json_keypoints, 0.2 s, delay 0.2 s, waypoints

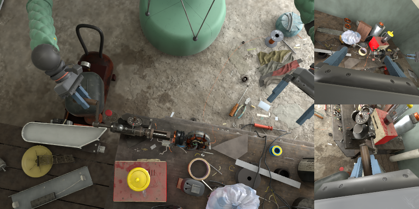R 771 -275 608, 48 59 -65, 80 1 60, 23. L 707 376 755, 79 -45 -42, -37 -89 25, 110. Camera 927 19 1501, -21 -4 -98, -18 98 0
{"right": {"points": [713.2, -346.5, 685.8, 753.6, -275.5, 595.4, 787.8, -274.9, 621.3]}, "left": {"points": [612.1, 429.7, 805.5, 682.8, 317.9, 771.8, 731.3, 434.0, 739.1]}}

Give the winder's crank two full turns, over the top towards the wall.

{"right": {"points": [798.7, -344.2, 722.5, 840.6, -273.3, 632.8, 872.7, -272.9, 657.3]}, "left": {"points": [612.7, 429.0, 805.1, 683.4, 317.2, 771.4, 731.9, 433.4, 738.8]}}
